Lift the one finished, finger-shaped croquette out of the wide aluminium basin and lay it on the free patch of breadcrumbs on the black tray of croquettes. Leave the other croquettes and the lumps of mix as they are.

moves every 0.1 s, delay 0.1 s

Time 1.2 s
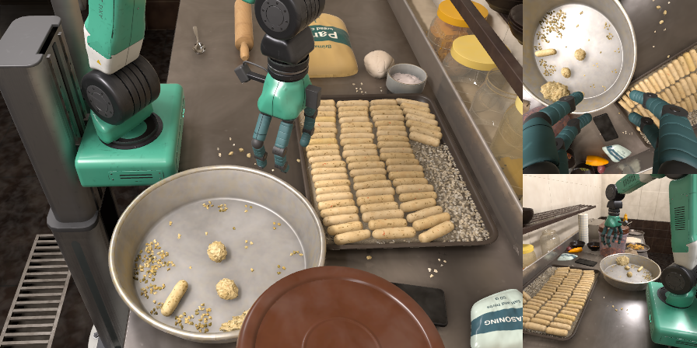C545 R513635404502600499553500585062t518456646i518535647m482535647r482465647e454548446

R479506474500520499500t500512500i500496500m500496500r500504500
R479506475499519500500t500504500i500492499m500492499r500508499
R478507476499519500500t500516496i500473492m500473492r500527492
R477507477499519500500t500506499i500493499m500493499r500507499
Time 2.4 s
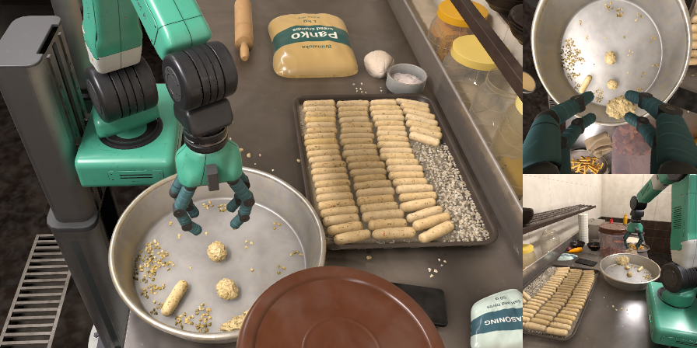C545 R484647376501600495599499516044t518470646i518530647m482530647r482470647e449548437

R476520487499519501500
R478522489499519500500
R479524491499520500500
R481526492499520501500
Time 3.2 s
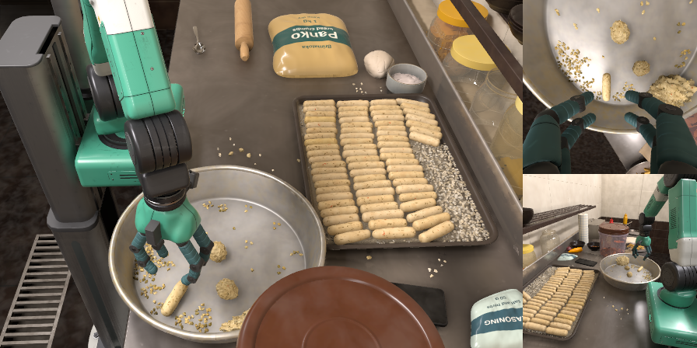C545 R468668369498600494593500464044t518470646i518530647m482530647r482470647e449552424

R495532499500501500500
R498524499
R499514500
hold
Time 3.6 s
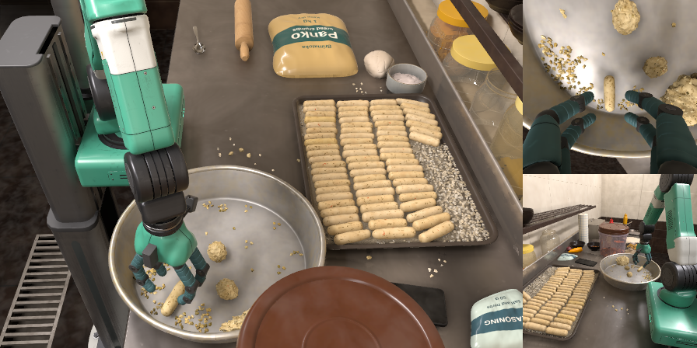C545 R466680368497600494592500461044t518470646i518530647m482530647r482470647e451557415

R500501500
hold
R500500500
R500502500
R500508501
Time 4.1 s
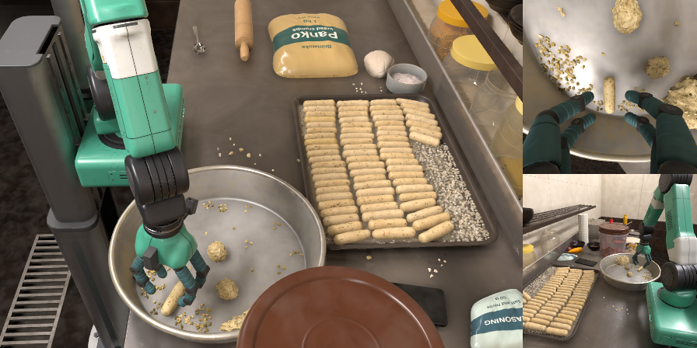C545 R466681368497600493592500461044t518470646i518530647m482530647r482470647e452557414

R500514501
R501517500
R501515500
R500512500
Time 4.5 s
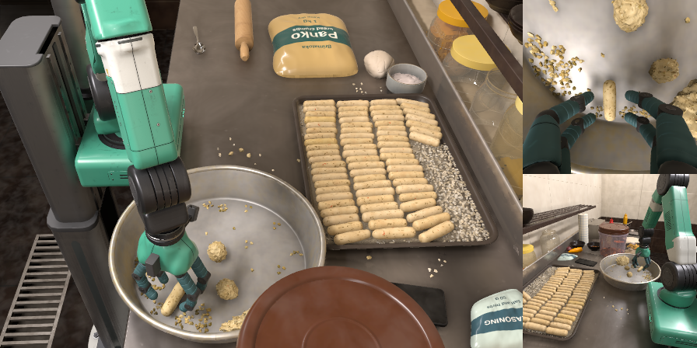C545 R466686368497600494592500461044t518470646i518530647m482530647r482470647e453560411

R500508500
hold
hold
hold
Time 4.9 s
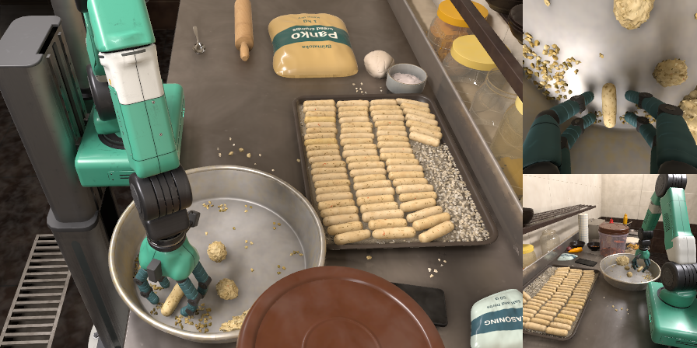C545 R466689368498600494592500461044t518470646i518530647m482530647r482470647e454561408

hold
hold
Ri500501500m500499500
Rt500514500i500495500m500487500r500513500
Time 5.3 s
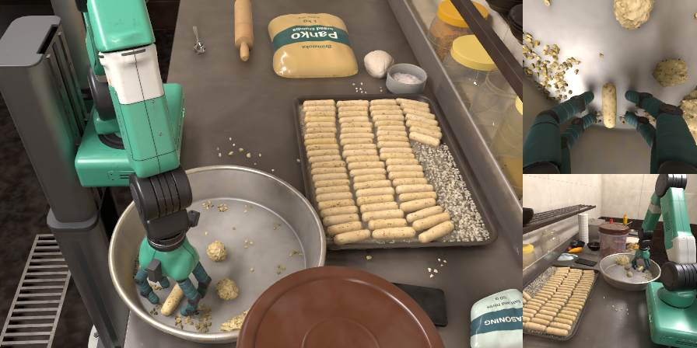C545 R466689368498600494592500461044t518470646i518530647m482530647r482470647e454561408

Ri500489501
Rt500510500i500490502m500489500r500511500
Ri500491502
Ri500489501m500498500
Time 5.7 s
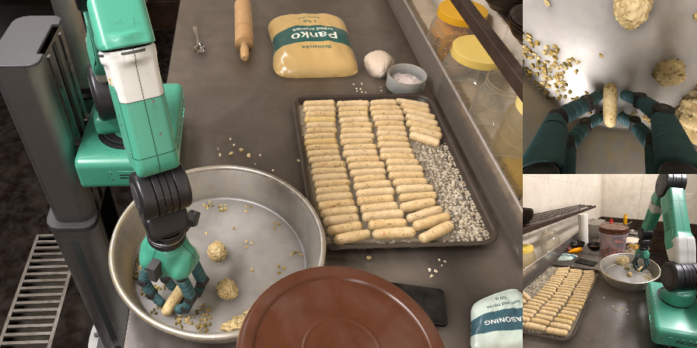C545 R467689368498600493592500461023t518483647i518522648m482517647r482482647e454561409

Ri500489499
hold
Ri500494499
Ri500494500
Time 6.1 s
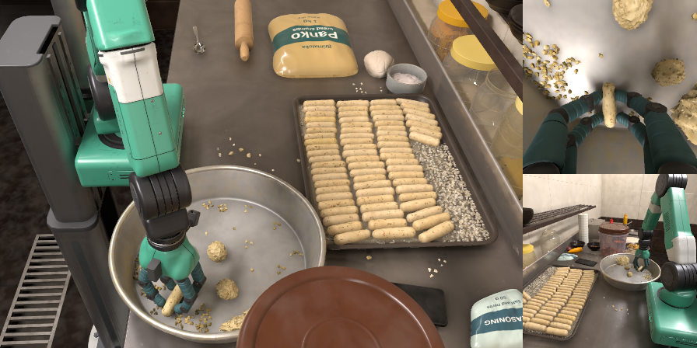C545 R467689368498600493592499461016t518483647i518515648m482517647r482483647e454561409

hold
hold
Ri500496499
hold
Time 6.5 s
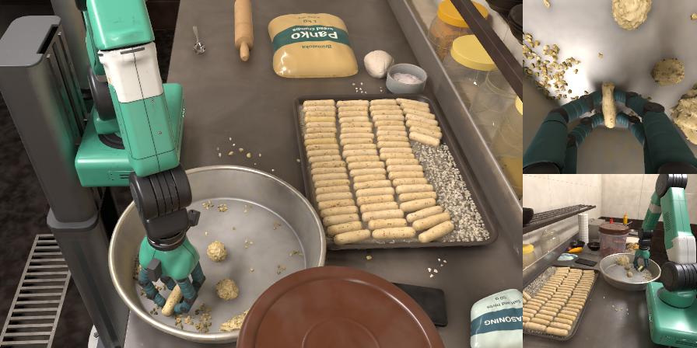C545 R467688368498600493592499461014t518483647i518513649m482517647r482483647e454561409

hold
hold
R499498500
R499492500
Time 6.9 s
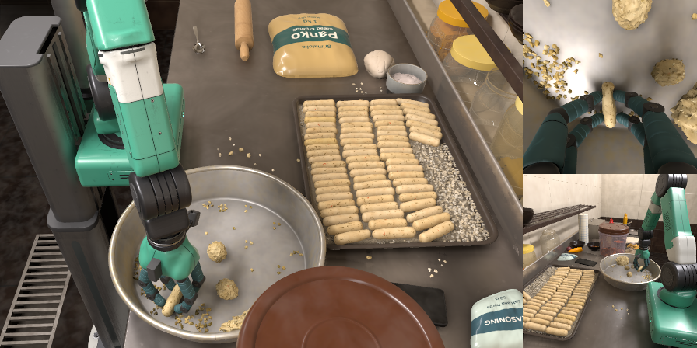C545 R467688368498600494592499461014t518483647i518512649m482517647r482483647e454561409

R500483500
R501477501
R503473502
R505472503
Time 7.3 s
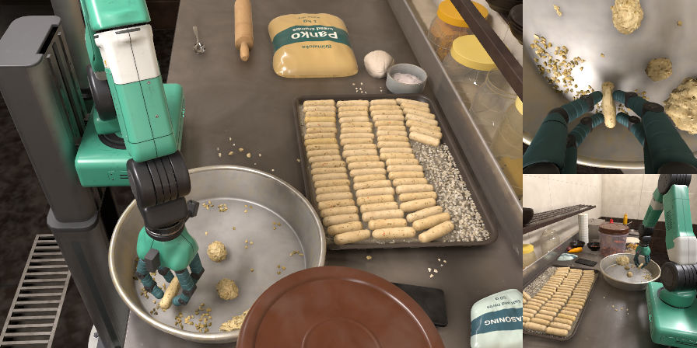C545 R467681368498600493592500461013t518483647i518512649m482517647r482483647e452558413

R506477504
R506484504
R504492502
hold
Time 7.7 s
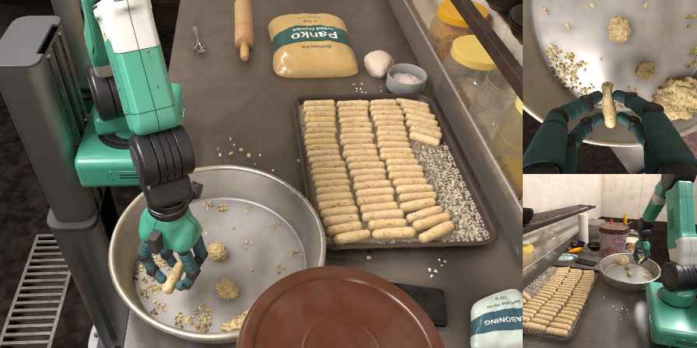C545 R469673370497600493592500462013t518483647i518512649m482517647r482483647e451554420

hold
hold
R507494504500498501500
R515488509500494501500
R526484515500490500500
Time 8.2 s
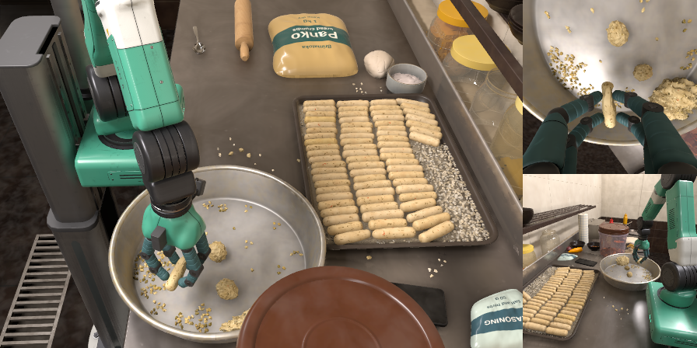C545 R471671371497600493593501463013t518483647i518512649m482517647r482483647e451554422

R533484519500488500500
R540485523499486500500
R545486527499484500500
R547489528500483500500
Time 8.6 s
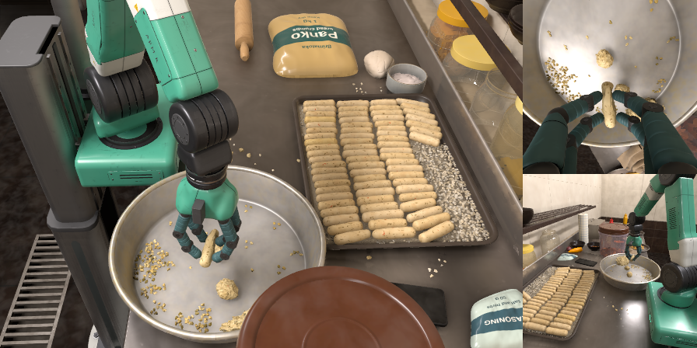C545 R485665379498600492598501481013t518483647i518511649m482517647r482483647e454551429

R548491528500483499500
R548494528500484499500
R548495528500484499500
R548498528500484500500
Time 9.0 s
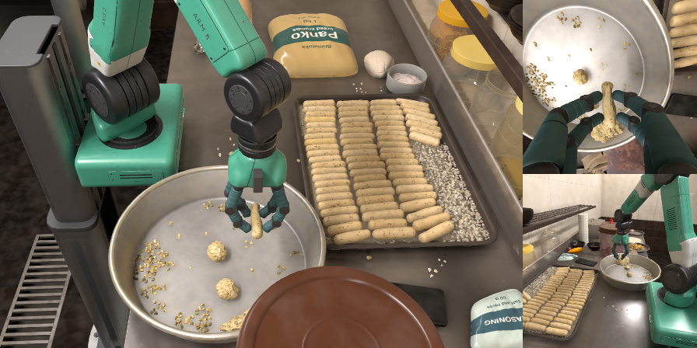C545 R505661391500600491600500504013t518483647i518511649m482517647r482483647e460551435

R548499528500483500500
R548500528500483499500
R548500528500484499500
R549502529500484499500
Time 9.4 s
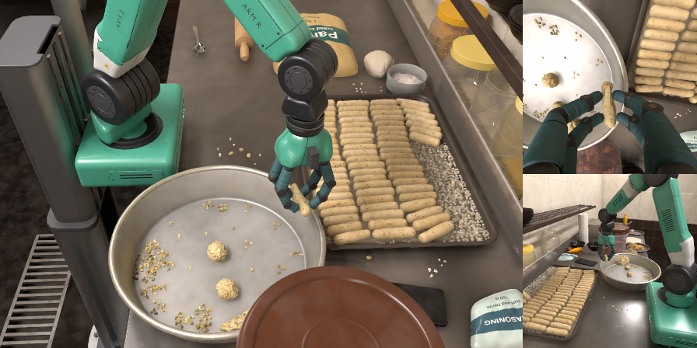C545 R525661403502600491596501528013t518483647i518511649m482517647r482483647e469553439

R549503528500484499500
R548504528500483499500
R548505528499483499500
R548506528499484499500
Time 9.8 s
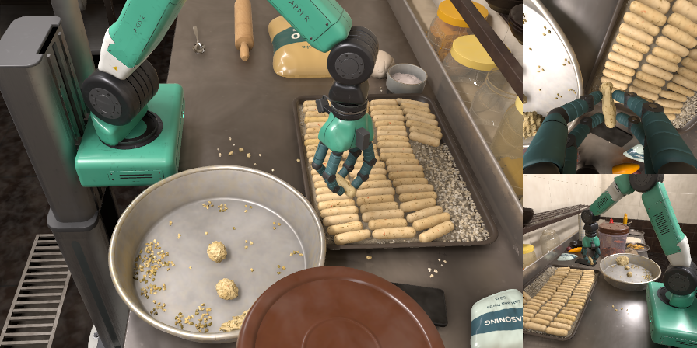C545 R545662415505599491587501550013t518483647i518511649m482517647r482483647e481558442

R548507528500484499500
R548508528500484499500
R547509528500483499500
R548510528500483499500
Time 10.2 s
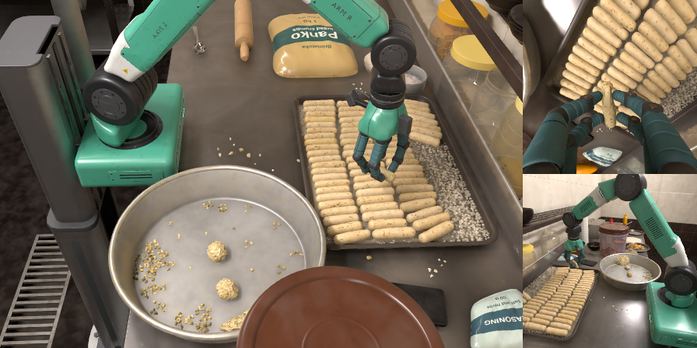C545 R565665427507599491573501568012t518483647i518511649m482517647r482483647e493566446

R547511527500484499500
R547513526500485499500
R547515527500487499500
R547518526500492499500
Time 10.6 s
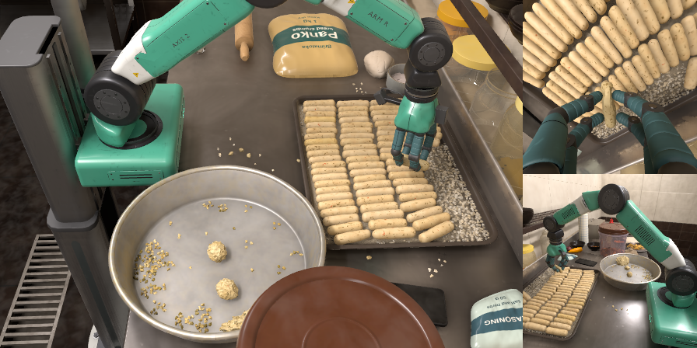C545 R585670438510599493556500583012t518483647i518511649m482517647r482483647e507578450

R545519525
R538519522
R530518517
R522515512
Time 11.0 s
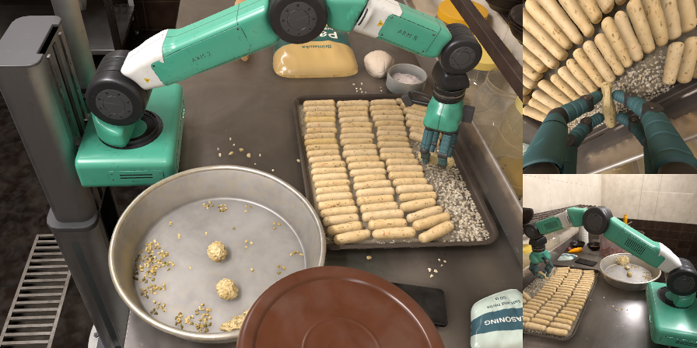C545 R601678448510599494552500586012t518483647i518511649m482517647r482483647e520596455

R515511508
R507506504
hold
hold
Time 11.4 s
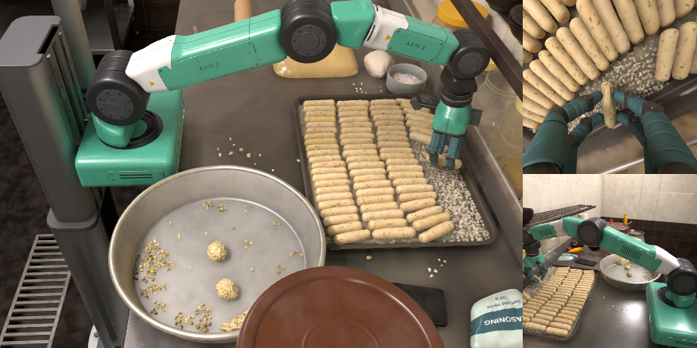C545 R607682451510599494552500586012t518483647i518511649m482517647r482483647e525607457

R501505499500499500500
R501511499
R500513500500499500500
R500511500
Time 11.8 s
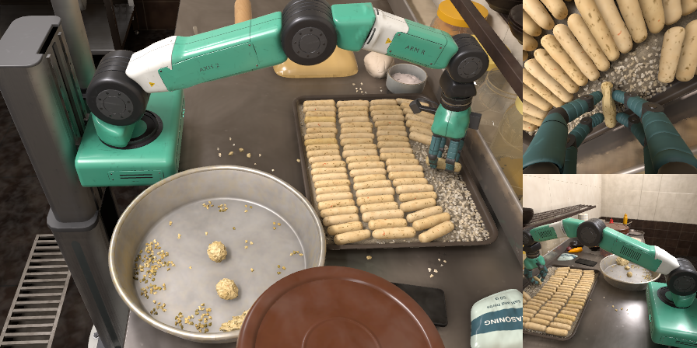C545 R607685451510599494551500586012t518483647i518511649m482517647r482483647e526608457

R500507500
R500505500
R500502500
hold
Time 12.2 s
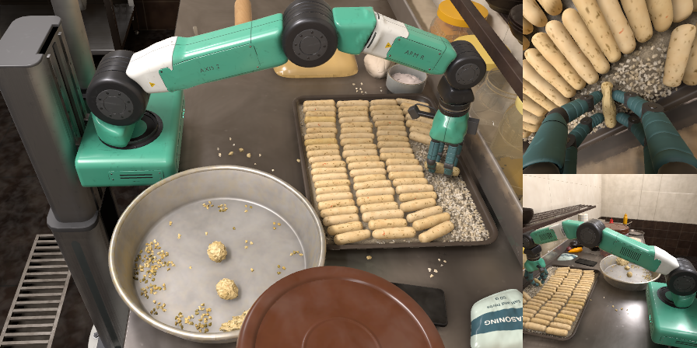C545 R607687451510599494551500586012t518483647i518511649m482517647r482483647e526609457

hold
R500499500t500498500i500509498m500503500r500498500
R500497500t500494500i500514498m500506500r500494500
R500494500i500513498
